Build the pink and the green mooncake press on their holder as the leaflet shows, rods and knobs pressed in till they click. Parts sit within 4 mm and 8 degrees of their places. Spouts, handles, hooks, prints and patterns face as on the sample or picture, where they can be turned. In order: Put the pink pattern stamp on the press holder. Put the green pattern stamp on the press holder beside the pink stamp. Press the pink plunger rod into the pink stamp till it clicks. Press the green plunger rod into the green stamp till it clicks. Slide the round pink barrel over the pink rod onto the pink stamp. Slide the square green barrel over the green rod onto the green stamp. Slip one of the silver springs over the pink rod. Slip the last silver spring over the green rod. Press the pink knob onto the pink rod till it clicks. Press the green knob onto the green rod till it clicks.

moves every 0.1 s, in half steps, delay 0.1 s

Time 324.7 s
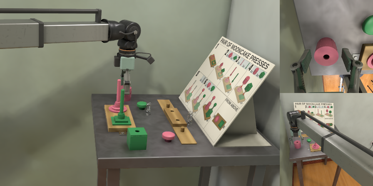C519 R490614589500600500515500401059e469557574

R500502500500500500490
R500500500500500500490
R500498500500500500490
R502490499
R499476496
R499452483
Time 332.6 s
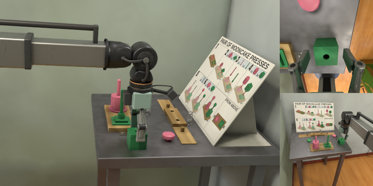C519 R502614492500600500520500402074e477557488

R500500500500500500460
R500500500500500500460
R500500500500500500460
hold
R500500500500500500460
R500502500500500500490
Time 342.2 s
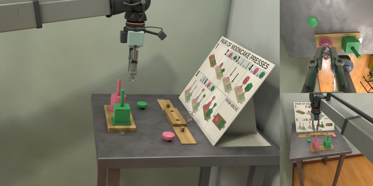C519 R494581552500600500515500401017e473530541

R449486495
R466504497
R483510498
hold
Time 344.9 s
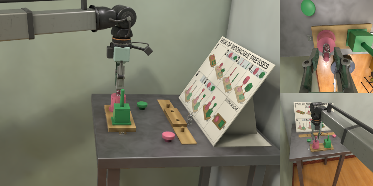C519 R485597551500600500515500401035e463542539

R500494500
R500484500
R504468499
R513450497
R535444492
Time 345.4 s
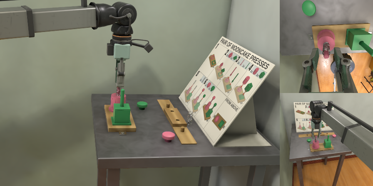C519 R486593551500600500515500401035e463539539

R560452488
R584478483500500500504
R601508482
R612532479500500500506
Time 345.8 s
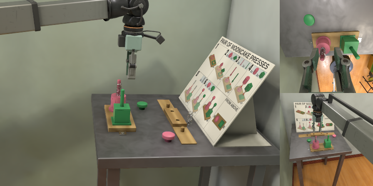C519 R497586549500600500515500401036e472532538

R615546476
R615550476
R615550476
R615550476
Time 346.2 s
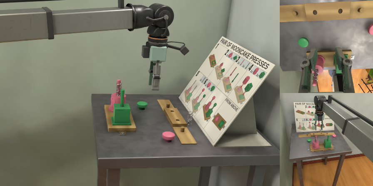C519 R517594544500600500515500401041e492538535

R615552476
R610548477
R602544479
R584538483
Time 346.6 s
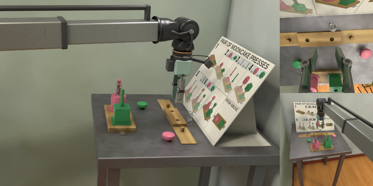C519 R537603540500600500515500401041e511546532

R558526489
R533514493
R515506496
hold
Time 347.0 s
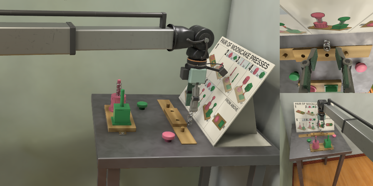C519 R547607538500600500515500401041e523551530

hold
hold
R500510500
R498520501
R497538500
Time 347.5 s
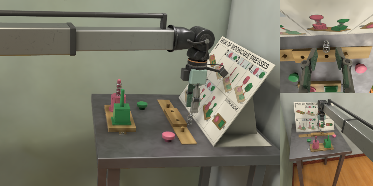C519 R548608538500600500515500401041e524551530

R497548500
R499542498
R500528500
hold
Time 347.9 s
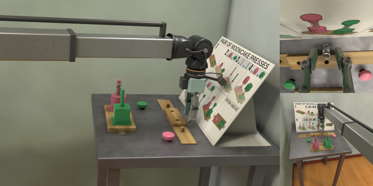C519 R547616538500600500515500401041e523558530

hold
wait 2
R500500500500500500460
hold
hold
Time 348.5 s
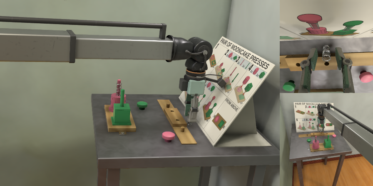C519 R547617538500600500515500401041e523559530

hold
hold
hold
R500494500
R499482498
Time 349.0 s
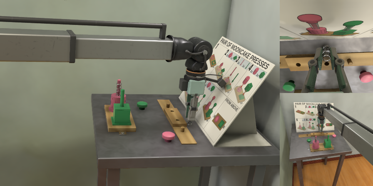C519 R547616538500600500515500401017e523559530

R487464497
R472446494
R446434490
R419428483
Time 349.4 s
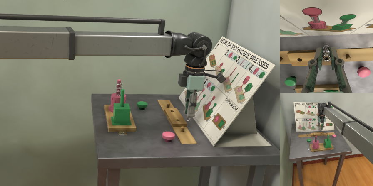C519 R545611537500600500515500401017e521554529

R397432478
R387434476
R382436475
R382436475
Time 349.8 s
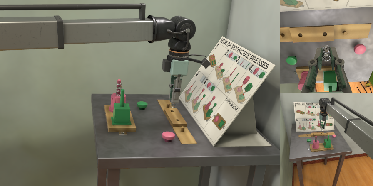C519 R529599534500600500515500401017e505543526

R380436476
R380440476
R386446477
R393458476
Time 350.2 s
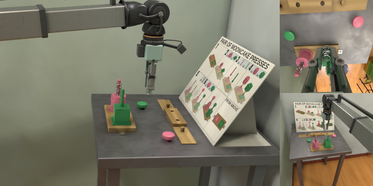C519 R508587530501600500515500401017e484533521

R412472481
R440488487
R467498494
hold
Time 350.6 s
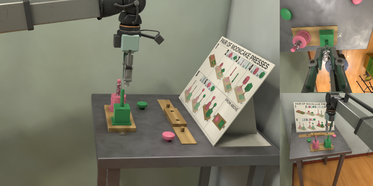C519 R491582527500600500515500401017e467528518

hold
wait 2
R500506500
R500514500
R500524500
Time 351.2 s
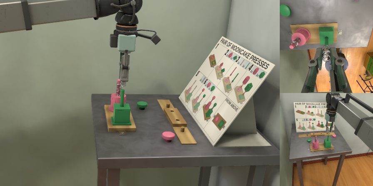C519 R489582526500600500515500401017e466529518

R500532500
R500544500
R499556498
R500562500
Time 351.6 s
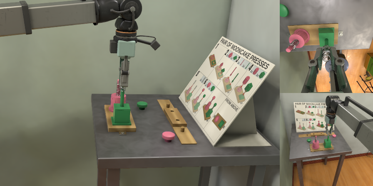C519 R489587526500600500515500401017e466533517

R502560499
R500544500
R500526500
R500512500
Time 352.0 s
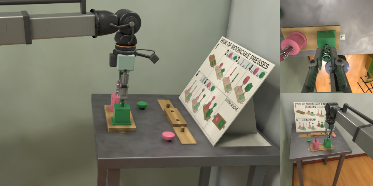C519 R489598526500600500515500401017e466542517

R500504500
hold
hold
R500500500500500500518
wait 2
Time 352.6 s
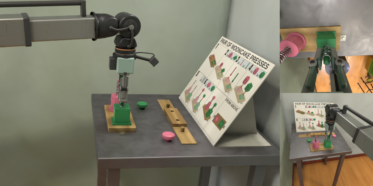C519 R489599526500600500515500401017e466544517

hold
hold
hold
R500494500
R500482500
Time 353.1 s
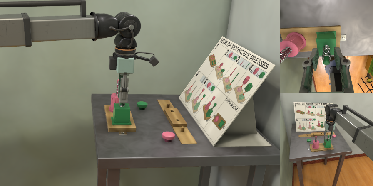C519 R489599526500600500515500401035e466544517

R503462497
R506440495
R521432488500500500507
R539438478
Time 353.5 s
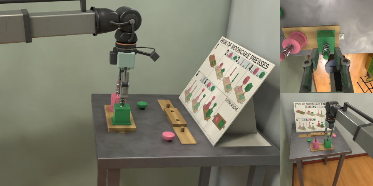C519 R490593526500600500515500401035e466539517

R560466466500500500520
R575504457
R583542453500500500509
R586570450
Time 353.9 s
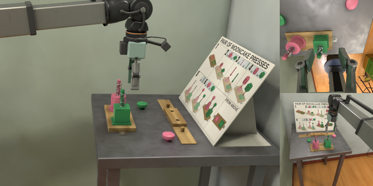C519 R499586521500600500515500401055e475532513

R585584452
R583588450
R579584454
R574578458
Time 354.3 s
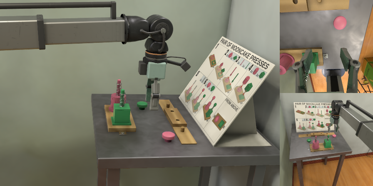C519 R514600512500600500515500401063e490544505

R560564466
R544546475
R524526485
R511512494
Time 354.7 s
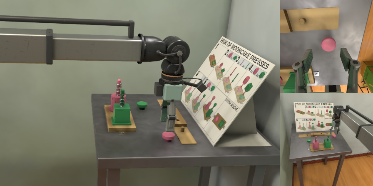C519 R525612505500600500515500401063e501555499

hold
hold
hold
R500506500
R500514500
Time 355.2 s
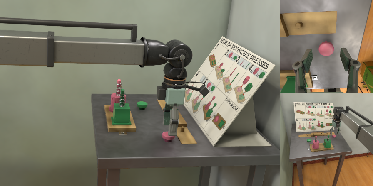C519 R527613504500600500515500401063e502556499

R500526500
R500532500
R500528500
R498520501
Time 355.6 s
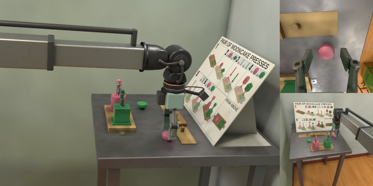C519 R527618504500600500515500401063e502559499

hold
hold
R500500500
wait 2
R500500500500500500460
R500500500500500500460
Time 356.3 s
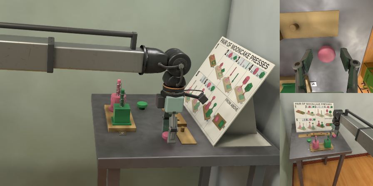C519 R527620504500600500515500401063e502562499

R500500500500500500460
R500500500500500500460
R500500500500500500490
R500500500500500500490
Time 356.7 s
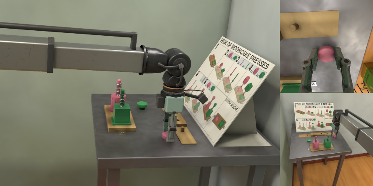C519 R527620504500600500515500401037e502562499

R500496500500500500490
R498486501
R494470508
R482454520
R467444535
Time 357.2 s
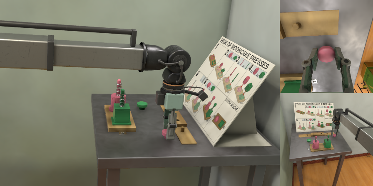C519 R526616505500600500515500401037e502560499

R451440553
R439438568
R433438576
R428440579
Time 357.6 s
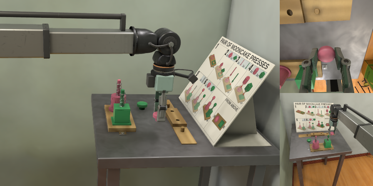C519 R517606515500600500515500401037e494550506

R428438579
R428440579
R429440581
R428444579
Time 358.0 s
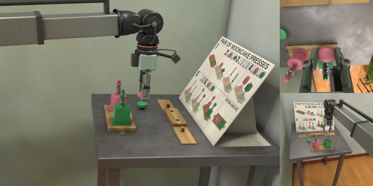C519 R505594529501600500515500401037e482541519

R428446582
R428456579
R434470574
R447486559
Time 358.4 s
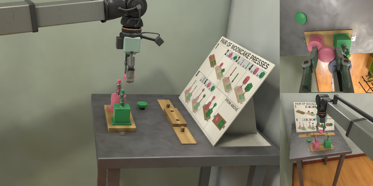C519 R492586544501600500515500401037e470532532

R462498542
R478504523
hold
R498502504
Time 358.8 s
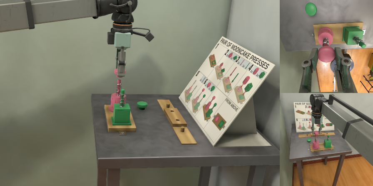C519 R485585551500600500515500401037e463531539

hold
R500500500
hold
R500502500
R500510500
R500518500
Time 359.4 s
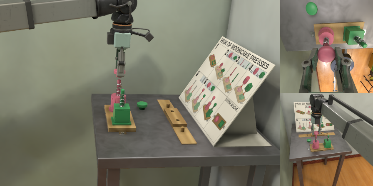C519 R485585551500600500515500401037e463531539

R500524500
R500524500
R500520500
R500512500
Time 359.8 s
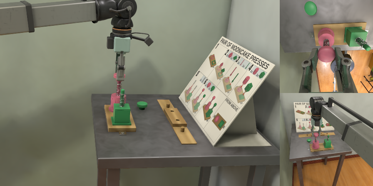C519 R485589551500600500515500401037e463534539

R500506500
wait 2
R500512500
R500522500
R500530500
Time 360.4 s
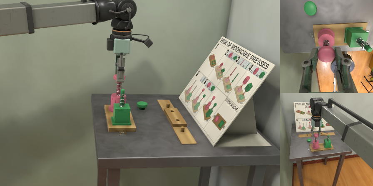C519 R485590551500600500515500401037e463536539

R500536500
R500536500
hold
hold
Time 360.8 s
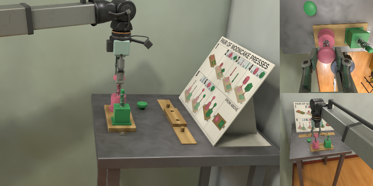C519 R485592551501600500515500401038e463537539

hold
hold
R503518500
R503512500
R503506500
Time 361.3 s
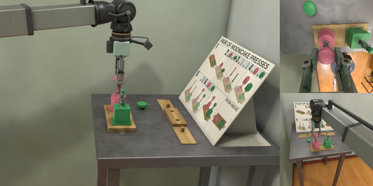C519 R485592551501600500515500401036e463538539

R500502500498500501520
R500500500
hold
hold
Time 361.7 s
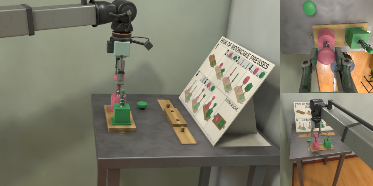C519 R485592551500600500515500401046e463538540

R500496500
R500488500
R503476500
R511456507500502500500
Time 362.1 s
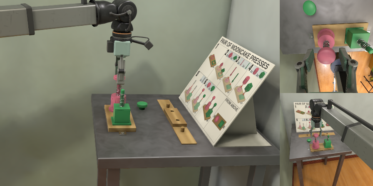C519 R485591551500600499515499401057e463537540

R524444517500504500505
R542452530500510500500
R556478540500512500506
R562524545500514500500
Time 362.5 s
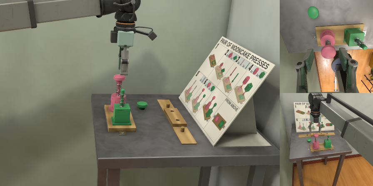C519 R489583554500600499513499401057e467529542

R561564543500514500500
R554596538500512500500
R545612533502512499500
R538614528502510499500
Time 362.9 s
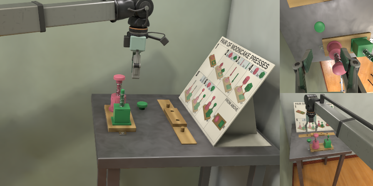C519 R500591561500600499504499400063e478536549

R532604523502508499500
R525578518500506500500
R516554513
R508528506
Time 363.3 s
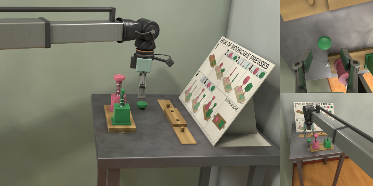C519 R506610565500600500499500400063e484553553

hold
hold
hold
R500506500
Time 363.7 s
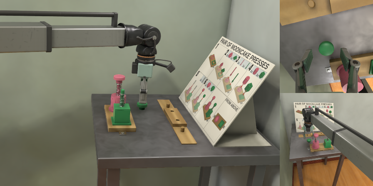C519 R507613566500600500498500400063e485556554

R500516500
R500526500
R500532500
R500528500
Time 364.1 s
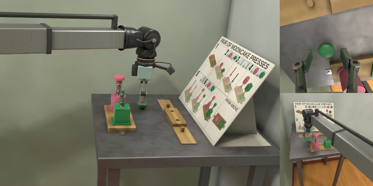C519 R507616566500600500498500400063e485558554

R500520500
hold
hold
hold
